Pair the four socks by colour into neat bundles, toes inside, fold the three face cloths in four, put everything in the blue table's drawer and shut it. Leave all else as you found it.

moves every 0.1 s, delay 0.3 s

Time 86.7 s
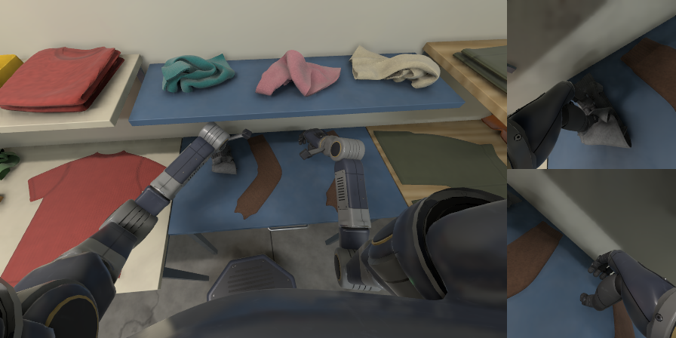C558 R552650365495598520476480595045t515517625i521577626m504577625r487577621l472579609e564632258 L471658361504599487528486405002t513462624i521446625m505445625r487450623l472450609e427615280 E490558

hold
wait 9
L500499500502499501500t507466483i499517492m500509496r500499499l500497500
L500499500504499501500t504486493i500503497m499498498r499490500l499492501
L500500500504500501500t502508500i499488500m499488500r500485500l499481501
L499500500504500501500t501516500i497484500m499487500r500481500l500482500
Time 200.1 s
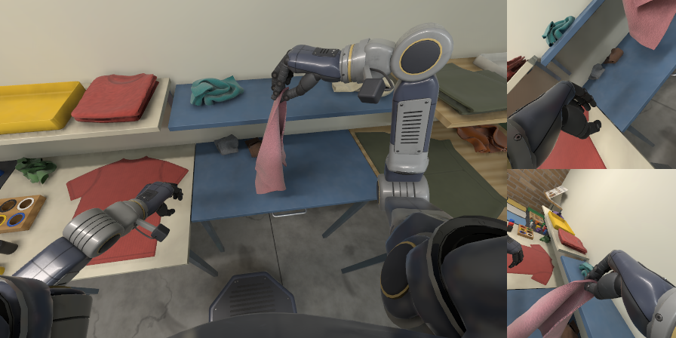C554 R518565344456587524424450542000t515539625i521551626m506551625r487547622l472549610e590601299 L442636312504598517473518405028t515475624i521431626m504432626r488431622l472429609e383592217 E495553

hold
hold
hold
hold
hold
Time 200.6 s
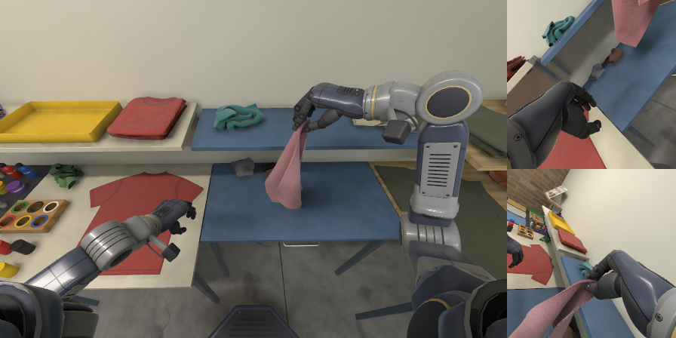C548 R528566341458587528428450548000t515539625i521551626m506551625r487547622l472549610e595603290 L450638316506598517465518408028t515475624i521431626m504432626r488431622l472429609e383594227 E500548

hold
hold
hold
hold
hold
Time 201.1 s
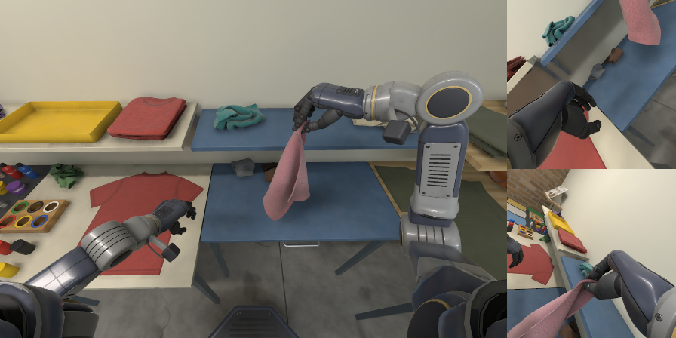C548 R528566341458587528428450548000t515539625i521551626m506551625r487547622l472549610e595603290 L450638316506598517465518408028t515475624i521431626m504432626r488431622l472429609e383594227 E500548

hold
hold
hold
hold
hold
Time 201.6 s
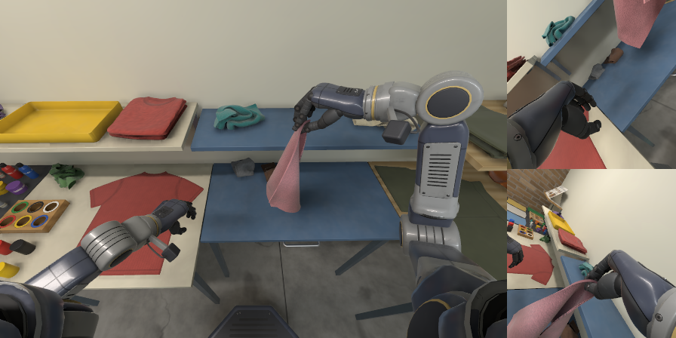C548 R528566341458587528428450548000t515539625i521551626m506551625r487547622l472549610e595603290 L450638316506598517465518408028t515475624i521431626m504432626r488431622l472429609e382594227 E500548

hold
hold
hold
hold
hold
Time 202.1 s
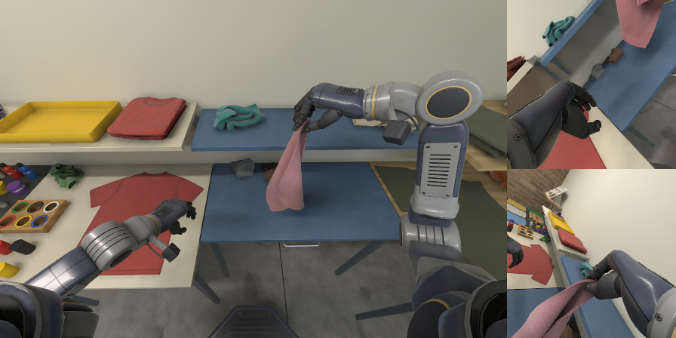C548 R528566341458587528428450548000t515539625i521551626m506551625r487547622l472549610e595603290 L450638316506598517465518408028t515475624i521431626m504432626r488431622l472429609e382594227 E500548

hold
hold
hold
hold
hold
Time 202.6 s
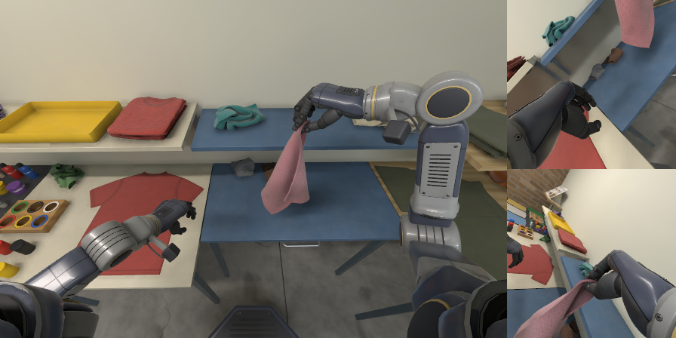C548 R528566341458587528428450548000t515539625i521551626m506551625r487547622l472549610e595603290 L450638316506598517465518408028t515475624i521431626m504432626r488431622l472429609e383594227 E500548

hold
hold
hold
hold
hold
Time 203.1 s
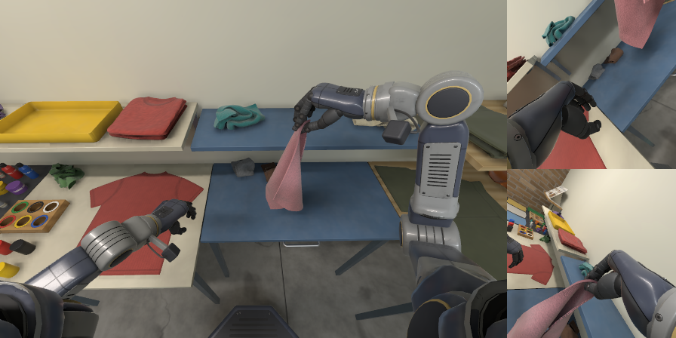C548 R528566341458587528428450548000t515539625i521551626m506551625r487547622l472549610e595603290 L450638316506598517465518408028t515475624i521431626m504432626r488431622l472429609e383594227 E500548

hold
hold
hold
hold
hold
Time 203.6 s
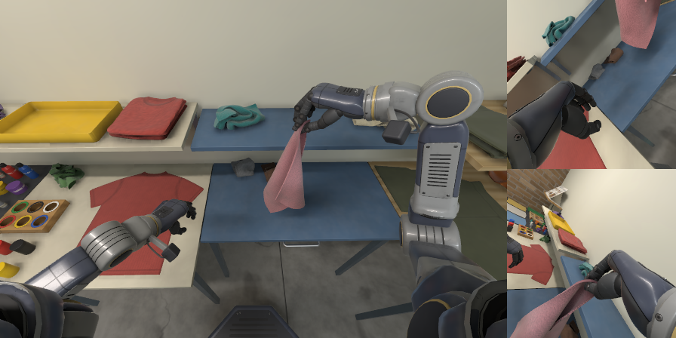C548 R528566341458587528428450548000t515539625i521551626m506551625r487547622l472549610e595603290 L450638316506598517465518408028t515475624i521431626m504432626r488431622l472429609e383594227 E500548

hold
hold
hold
hold
hold
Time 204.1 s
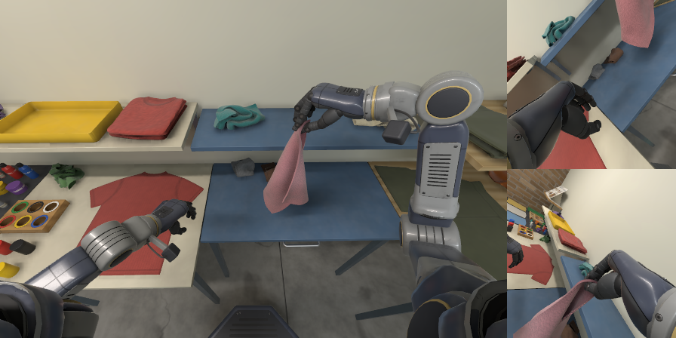C548 R528566341458587528428450548000t515539625i521551626m506551625r487547622l472549610e595603290 L450638316506598517465518408028t515475624i521431626m504432626r488431622l472429609e382594227 E500548

hold
hold
hold
hold
hold
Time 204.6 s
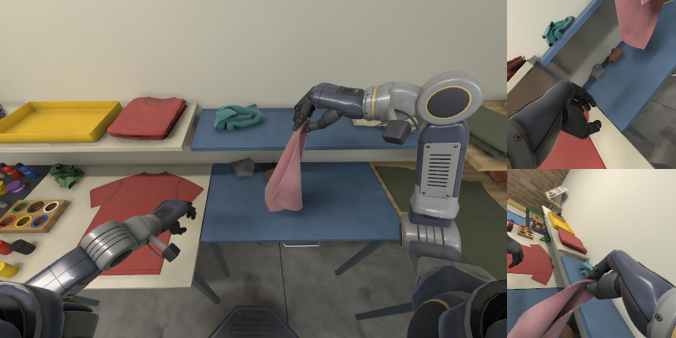C548 R528566341458587528428450548000t515539625i521551626m506551625r487547622l472549610e595603290 L450638316506598517465518408028t515475624i521431626m504432626r488431622l472429609e383594227 E500548

hold
hold
hold
hold
hold
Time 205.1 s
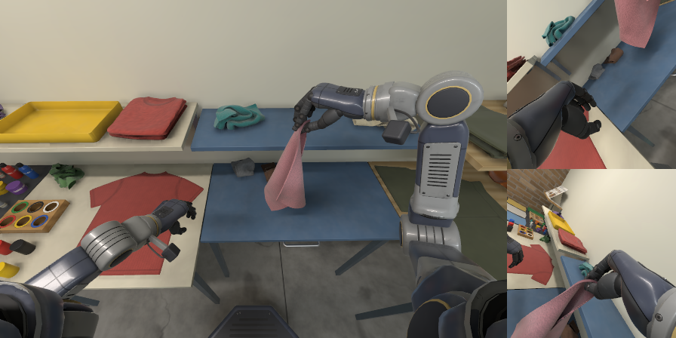C548 R528566341458587528428450548000t515539625i521551626m506551625r487547622l472549610e595603290 L450638316506598517465518408028t515475624i521431626m504432626r488431622l472429609e382594227 E500548

hold
hold
hold
hold
hold
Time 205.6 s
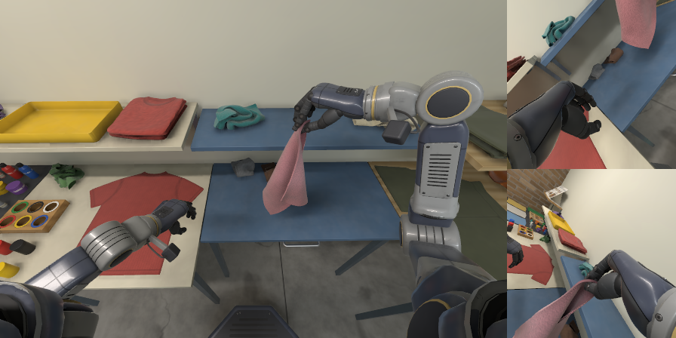C548 R528566341458587528428450548000t515539625i521551626m506551625r487547622l472549610e595603290 L450638316506598517465518408028t515475624i521431626m504432626r488431622l472429609e383594227 E500548

hold
hold
hold
hold
hold
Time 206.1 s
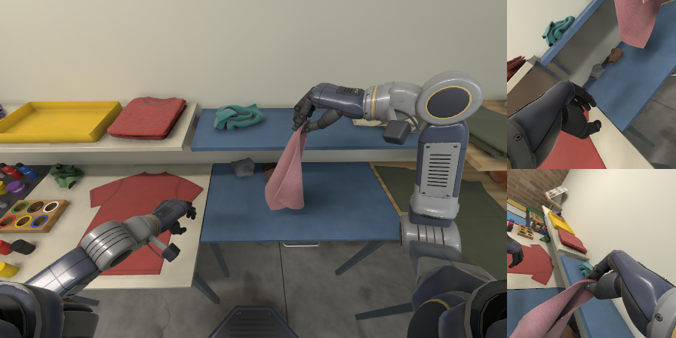C548 R528566341458587528428450548000t515539625i521551626m506551625r487547622l472549610e595603290 L450638316506598517465518408028t515475624i521431626m504432626r488431622l472429609e383594227 E500548

hold
hold
hold
hold
hold
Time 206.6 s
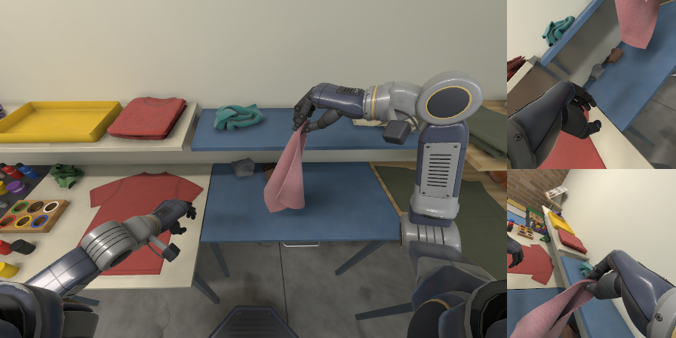C548 R528566341458587528428450548000t515539625i521551626m506551625r487547622l472549610e595603290 L450638316506598517465518408028t515475624i521431626m504432626r488431622l472429609e383594227 E500548

hold
hold
hold
hold
hold
